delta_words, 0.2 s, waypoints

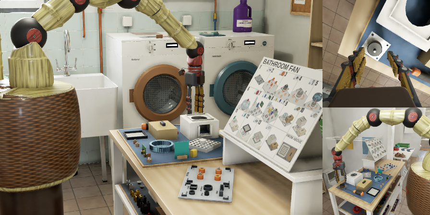R 154 526 2101, 1 100 0, -67 1 -75, 55. Base. Camera 616, 0 24 97, 100 0 0

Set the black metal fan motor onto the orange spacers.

R right 2 down 8
